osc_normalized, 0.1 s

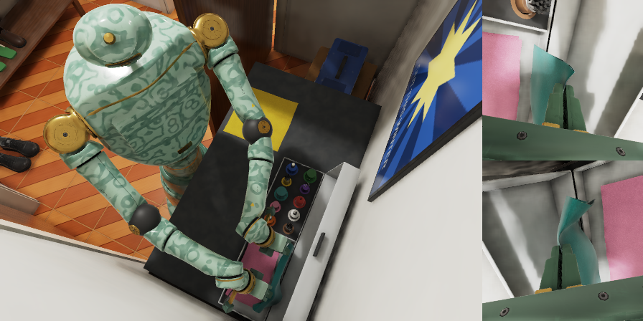R 682 -97 153, 52 24 -82, -75 -34 -57, 2. L 623 35 150, 52 24 -82, 75 34 57, 2. Base. Camera 657 -117 1299, -30 20 -93, 65 76 -5

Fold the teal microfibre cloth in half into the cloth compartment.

[-0.027, -0.013, -0.040, 0.000, 0.000, 0.000, 0.94, -0.026, -0.011, -0.041, 0.000, 0.000, 0.000, 0.94, 0.000, 0.000, 0.000]
